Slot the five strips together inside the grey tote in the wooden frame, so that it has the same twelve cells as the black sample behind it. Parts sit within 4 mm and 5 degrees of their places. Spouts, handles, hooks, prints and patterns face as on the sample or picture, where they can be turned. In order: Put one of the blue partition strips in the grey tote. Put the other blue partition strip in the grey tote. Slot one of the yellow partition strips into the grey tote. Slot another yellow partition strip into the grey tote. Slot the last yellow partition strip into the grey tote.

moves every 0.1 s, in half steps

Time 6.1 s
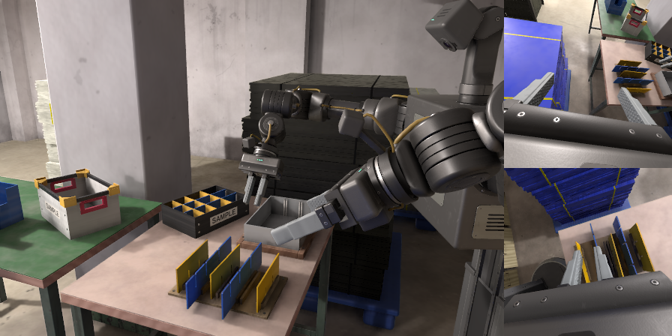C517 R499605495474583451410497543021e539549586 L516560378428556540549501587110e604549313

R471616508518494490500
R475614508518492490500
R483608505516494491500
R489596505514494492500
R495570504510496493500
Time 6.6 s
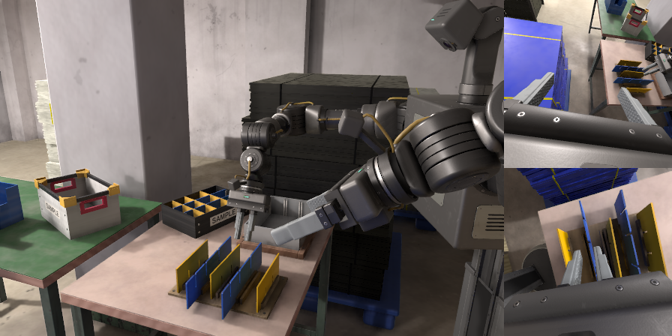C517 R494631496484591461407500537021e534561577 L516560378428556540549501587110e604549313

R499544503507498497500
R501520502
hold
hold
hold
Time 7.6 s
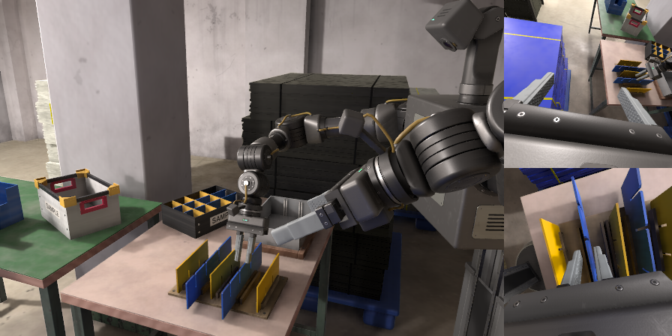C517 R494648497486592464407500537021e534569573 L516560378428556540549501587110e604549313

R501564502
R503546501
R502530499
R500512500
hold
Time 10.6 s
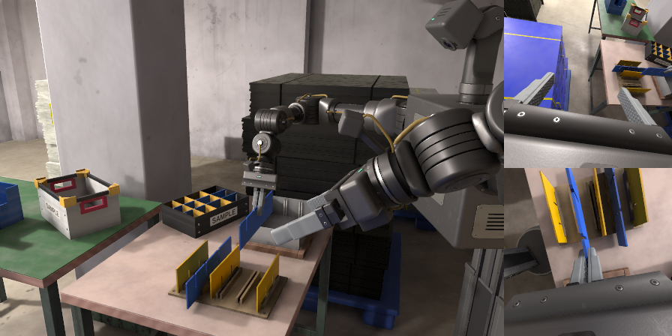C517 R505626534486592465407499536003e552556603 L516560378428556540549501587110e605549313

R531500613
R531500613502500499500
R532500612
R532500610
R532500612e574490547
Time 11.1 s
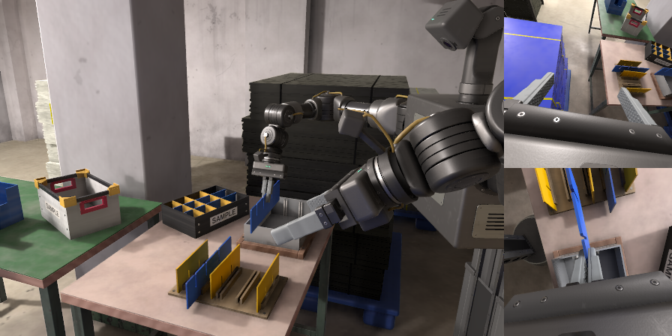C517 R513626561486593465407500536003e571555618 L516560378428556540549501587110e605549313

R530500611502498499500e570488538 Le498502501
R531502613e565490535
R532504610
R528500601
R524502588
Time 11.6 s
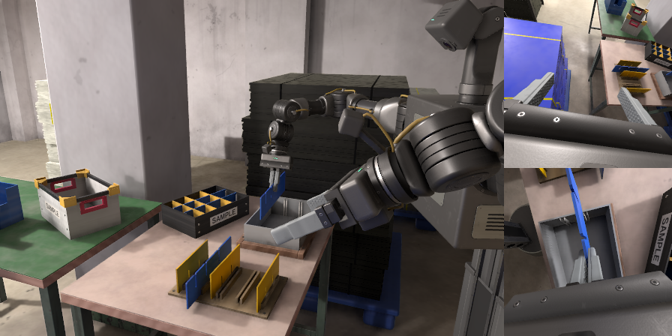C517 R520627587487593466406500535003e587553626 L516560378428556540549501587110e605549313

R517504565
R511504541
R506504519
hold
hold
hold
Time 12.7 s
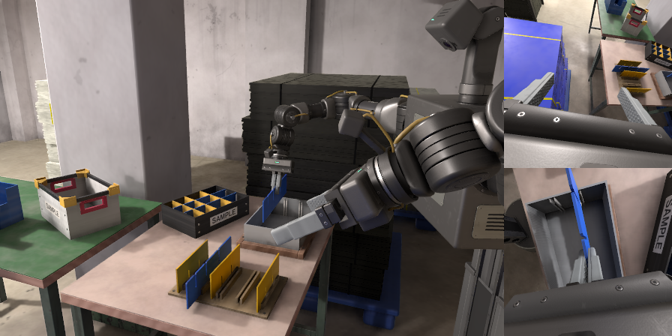C517 R522634595488593467406500535003e590555627 L516560378428556540549501587110e605549313

R502526499
R499516498
R498512496
R498512496
R499518498498502501500
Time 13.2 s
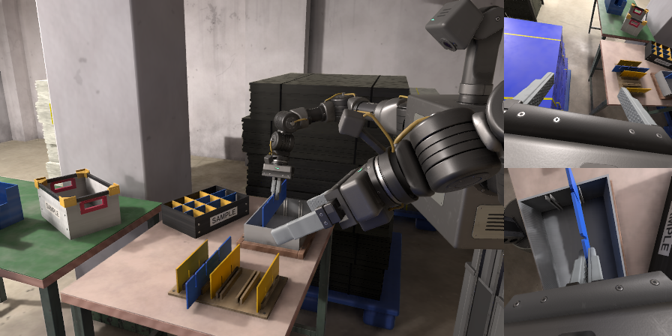C517 R522639594487593467406500535003e589557627 L516560378428556540549501587110e605549313

R501532502
R502544506496500502500
R502556504496500502500
R501564502496500502500
R500562500
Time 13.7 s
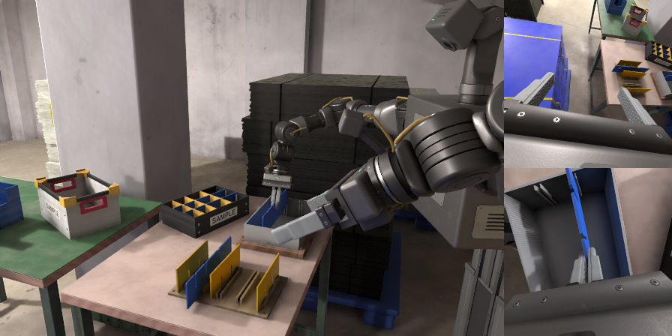C517 R522650595486592464407500536003e588561626 L516560378428556540549501587110e605549313

R500552500
R502536499
R502522499
R500510500
R500504500
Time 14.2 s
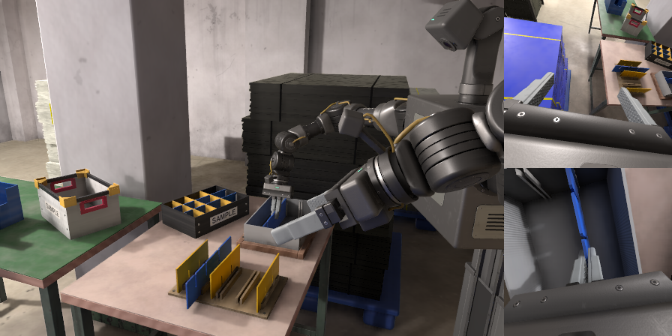C517 R522658595486592464407500536003e587565625 L516560378428556540549501587110e605549313

hold
hold
R500502500500500500518
hold
R500500500
hold
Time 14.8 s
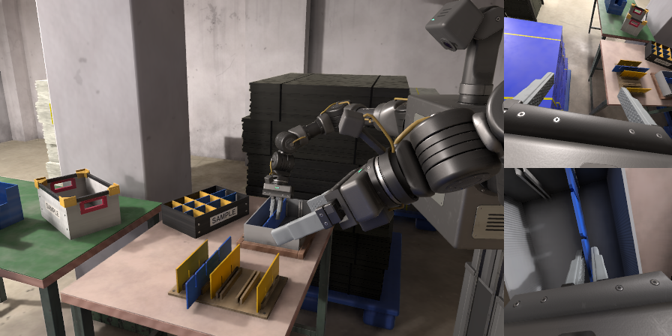C517 R522658595486592464407500536020e587565625 L516560378428556540549501587110e605549313

hold
hold
hold
hold
R500484500
R500464500
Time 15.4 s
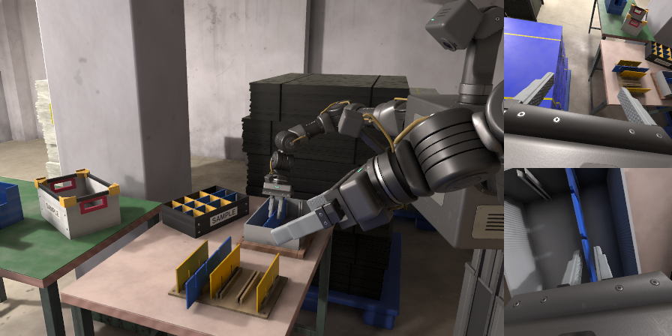C517 R522657595486592464407500536021e587564625 L516560378428556540549501587110e605549313

R498430496e510468509
R493408490e508458508
R477408462e487466499
R461428434
R446452410
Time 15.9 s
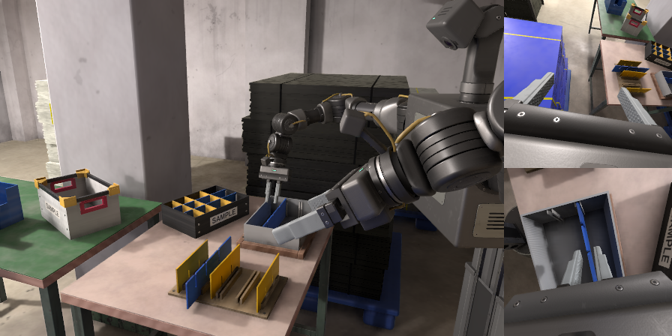C517 R517638586486592464407499536021e586557625 L516560378428556540549501587110e605548313

R441470401
R438482396
R439490398
R440494395
R438496396
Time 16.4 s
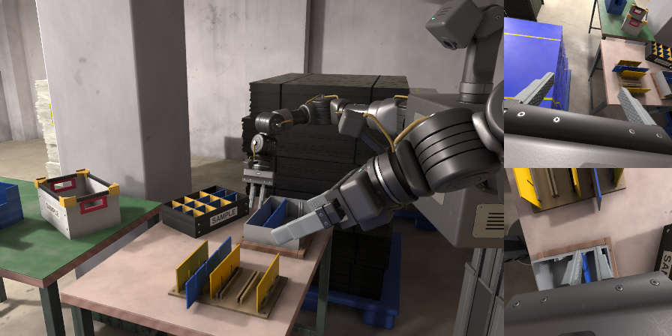C517 R503634562486592464407500536021e567558616 L516560378428556540549501587110e605548313

R438498396e416500436
R438500396
R439500398
R438500396
R439502398
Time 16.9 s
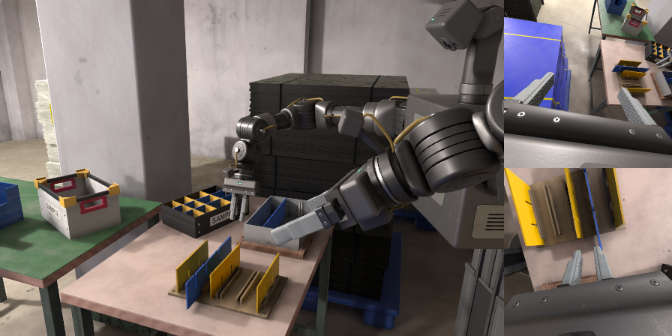C517 R487634537486592464407500536021e548559599 L516560378428556540549501587110e605549313

R440504395
R441506397
R442510399
R446516408
R452522418
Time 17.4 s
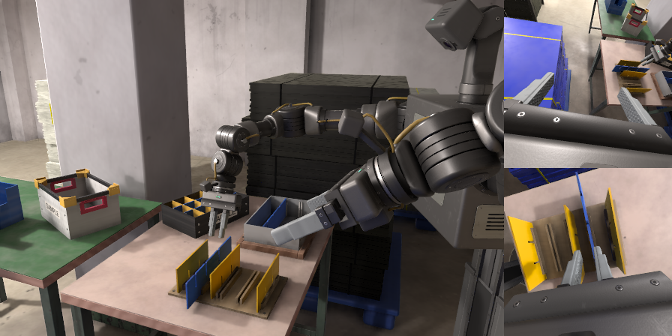C517 R473637513486592464407500536021e533560575 L516560378428556540549501587110e605549313

R467526447
R481524471
R494516492
hold
R501500502
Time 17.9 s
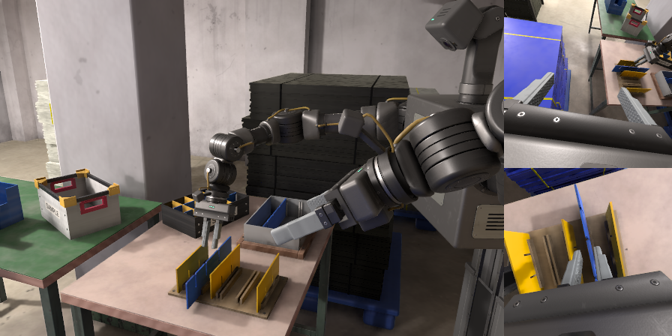C517 R470641507486592464407500536021e530563565 L516560378428556540549501587110e605549313

hold
hold
R500510500500498500500
R500524500
R501546502
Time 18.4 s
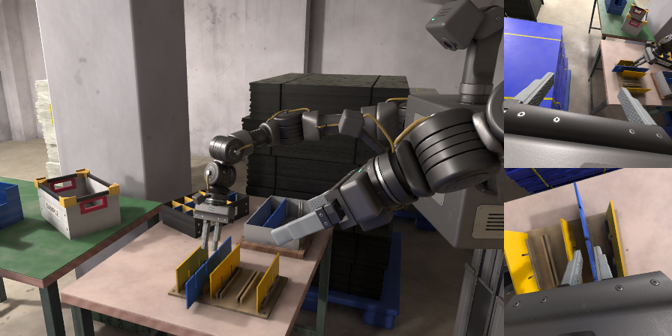C517 R470644507486592464406500535021e530564564 L516560378428556540549501587110e605549313

R500560500498500501500
R500562500
R500550500
R500534500
R500524500
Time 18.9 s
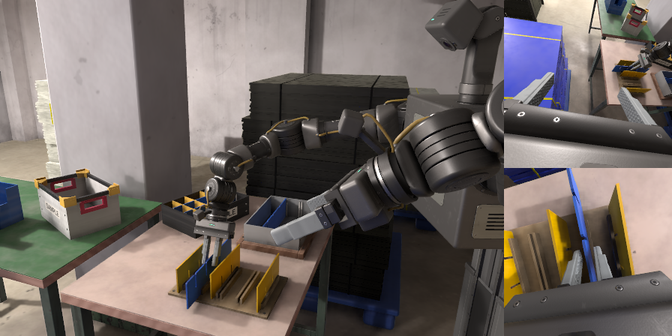C517 R470656507486592463406500535021e530571562 L516560378428556540549501587110e605549313

hold
hold
hold
R501500502500500500479
hold
hold
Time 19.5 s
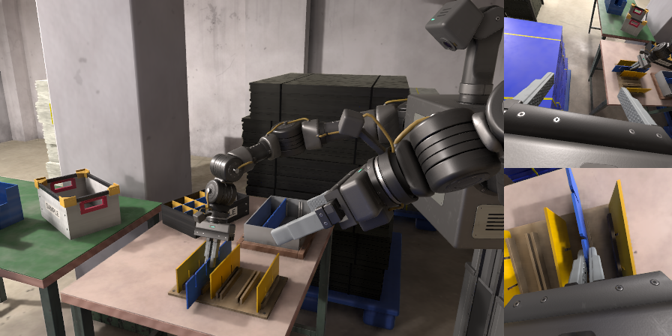C517 R470657507486592463406500535003e530572561 L516560378428556540549501587110e605549313

hold
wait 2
R500482500
R500462500
R500428500
R503404501
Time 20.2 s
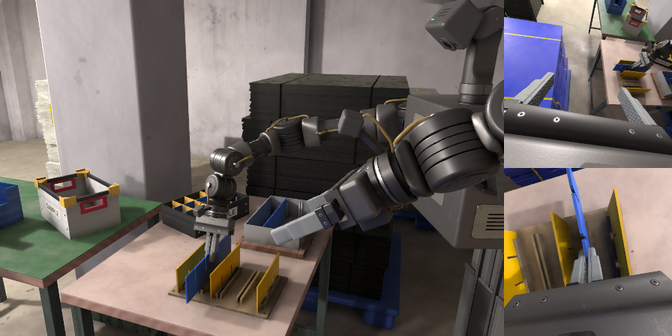C517 R470651507486592463406500535003e530568563 L516560378428556540549501587110e605549313

R507388506
R516394517
R537418545
R556446572
R571472591501500497500
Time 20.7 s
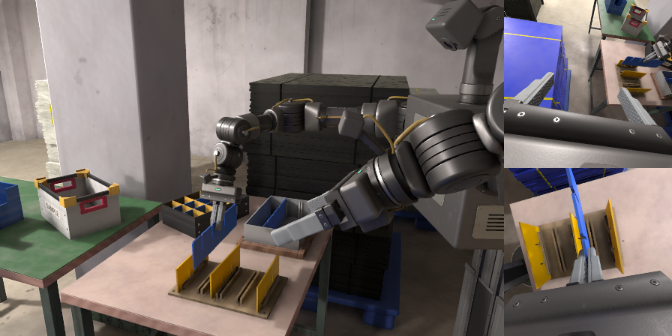C517 R476629514486592464406499535003e534556577 L516560378428556540549501587110e605549313

R575484594
R579492595
R578496593
R577498593
R577500593
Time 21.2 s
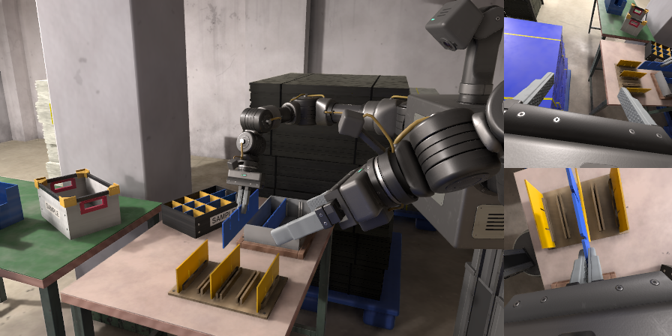C517 R494626537486592464406500535003e550555601 L516560378428556540549501587110e605549313

R577502595502500499500
R577500593
R577500593
R577500593
R577502593
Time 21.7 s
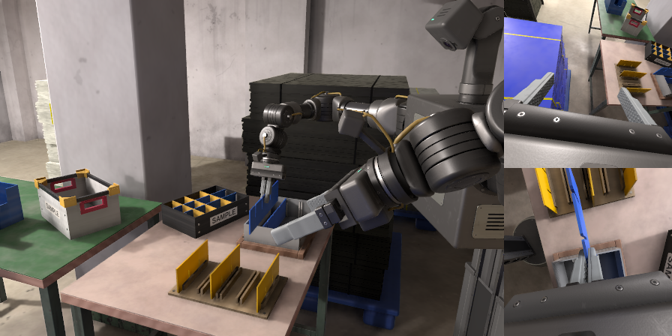C517 R513626559486593465406499535003e572555619 L516560378428556540549501587110e605549313

R577502593
R575504594501500497500
R574506592
R568510584
R562512574
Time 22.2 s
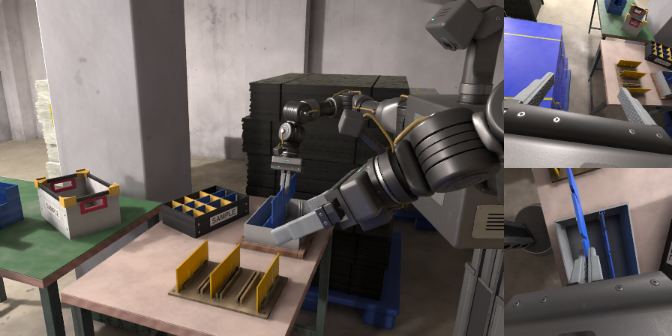C517 R531627581487593465406500535003e596555629 L516560378428556540549501587110e605549313

R544516553
R527516532502500499500
R510512513
R502504504
hold
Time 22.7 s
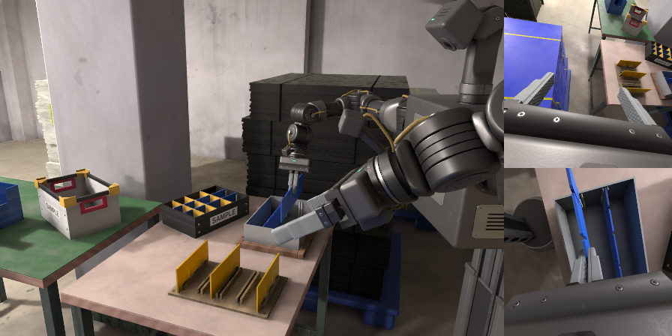C517 R537630589487593466406500535003e604555630 L516560378428556540549501587110e605549313

hold
hold
R500510500
R500520500
R499528498
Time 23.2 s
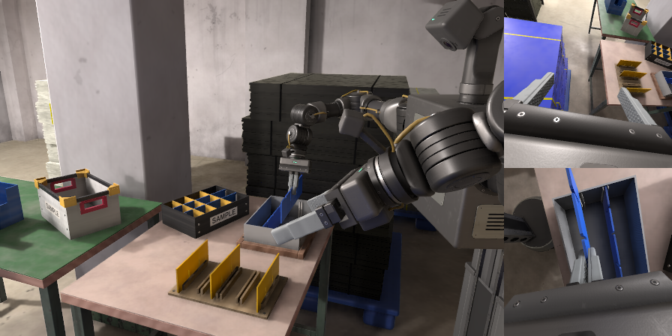C517 R537632589487593466406500535003e603555630 L516560378428556540549501587110e605549313

R500528500
R500526500499500503500
R500522500
R499516498
R498512496
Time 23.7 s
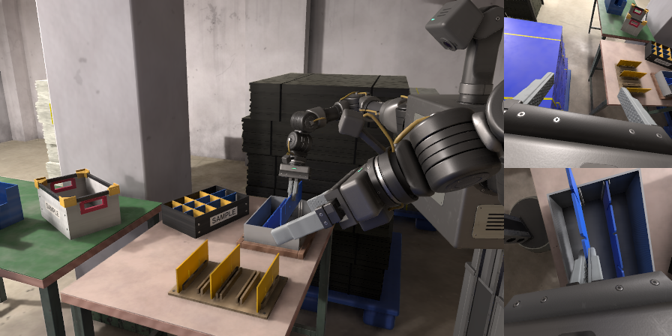C517 R537638589486593465406499535003e603556630 L516560378428556540549501587110e605549313

R498512496
R499518498
R501532502498500501500
R502544504496500502500
R502558504496500502500
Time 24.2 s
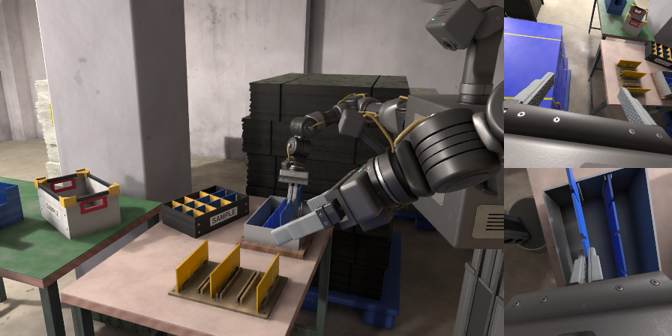C517 R537644589486592464406499535003e602558630 L516560378428556540549501587110e605549313

R502564504e486512497
R501560502
R500550500
R502538499
R500524500
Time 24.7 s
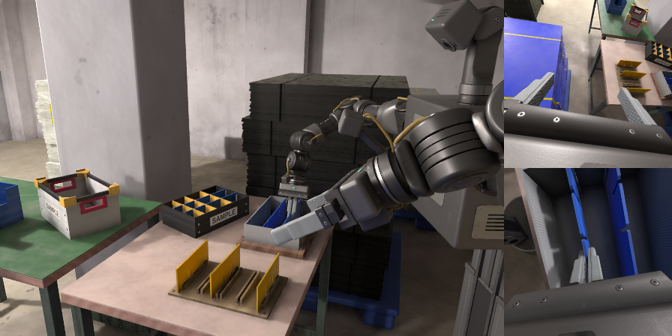C517 R537657589486592463406499535003e599561629 L516560378428556540549501587110e604549313

R501512502
hold
hold
hold
hold
R500502500499500498518
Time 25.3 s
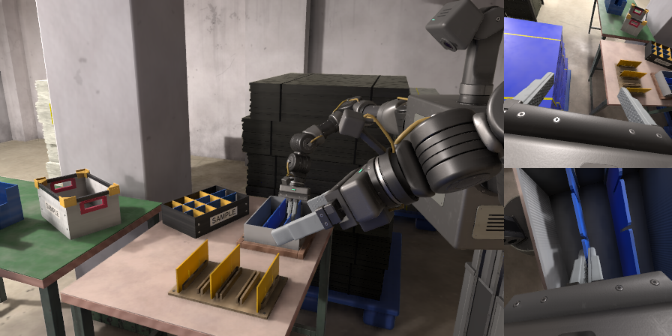C517 R537658589485592464406499535003e598562629 L516560378428556540549501587110e604549313

hold
hold
R500500500
R500498500
hold
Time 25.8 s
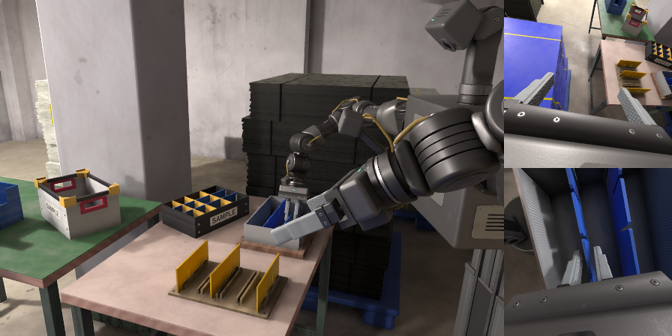C517 R537658589486592463406500535021e598562629 L516560378428556540549501587110e604549313

hold
hold
hold
R500484500
R500464500
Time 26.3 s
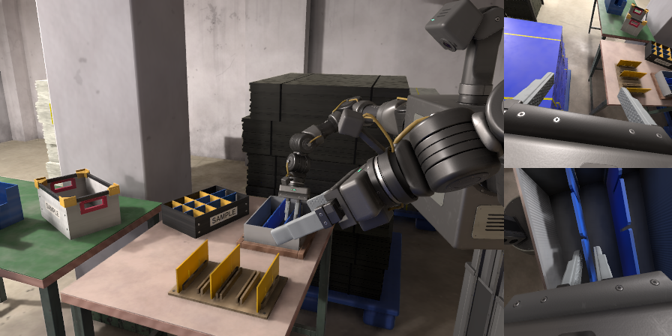C517 R537657589486592463406500535021e598561629 L516560378428556540549501587110e604549313

R498432496
R499410487
R491410458
R481426425
R475450400
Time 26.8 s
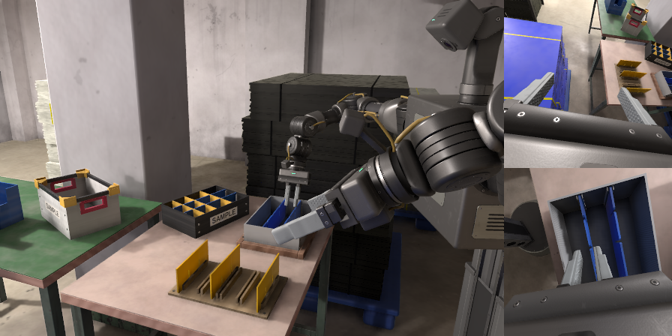C517 R536639582486592463406500535021e600557630 L516560378428556540549501587110e604549313

R470468389502500499500
R470484384e412500472
R470490383
R473494385
R472496384500500500500
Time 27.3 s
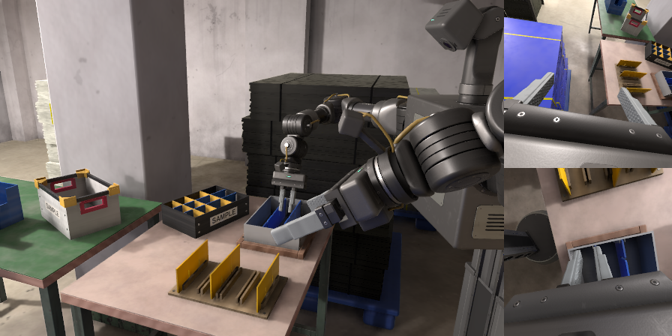C517 R528635555486592464406500535021e580558623 L516560378428556540549501587110e604549313

R472498384
R470500384
R470500384502500499500e397504422
R470500384e400500414
R473502385e410504412
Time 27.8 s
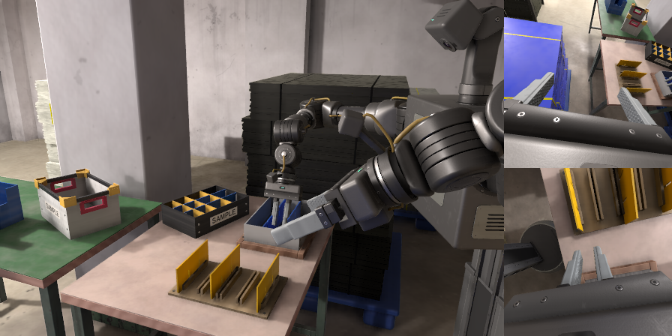C517 R521634527487593465406500535021e555559606 L516560378428556540549501587110e604549313

R472504384e416506405
R473508385
R472510388
R475516395
R478522412502500499500
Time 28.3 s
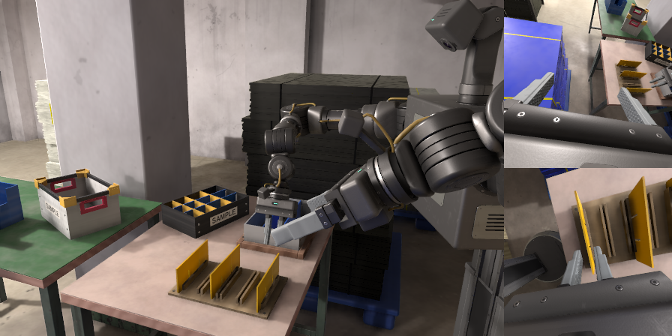C517 R514637500487593465407500536021e537562582 L516560378428556540549501587110e604549313

R485524439
R493524468
R498514490
R500506500
hold
